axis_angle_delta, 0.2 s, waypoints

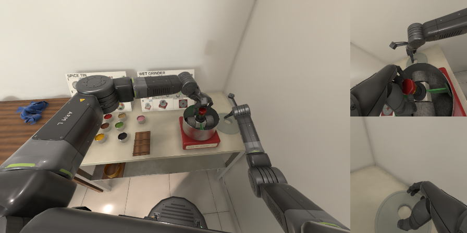R 659 -303 87, 39 24 -89, 51 -86 -1, 76, tips 15 1 125, 24 92 126, 6 92 126, -10 40 66, -22 39 60. L 536 -80 215, 0 1 -100, -56 83 0, 22, tips 16 -21 107, 17 -73 107, 6 -43 65, -10 -41 58, -21 -40 53. Base. Head 7 47. Camera 74 8 662, 68 8 -73, 12 -99 0

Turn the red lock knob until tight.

right position: 0.0 0.0 0.0; gripper: 7.6; thumb: 0.0 0.0 0.0; index: 0.0 0.0 0.0; middle: 0.0 0.0 0.0; ring: 0.0 0.0 0.0; little: 0.0 0.0 0.0
left position: -0.1 0.0 0.0; rotation: -0.02 0.00 -1.00 20.0; gripper: 0.7; thumb: 0.1 -0.8 -0.3; index: 0.1 1.0 -0.3; middle: 0.0 0.0 -0.2; ring: 0.0 -0.1 -0.1; little: 0.0 -0.1 -0.1
base: 0.0 0.0 0.0
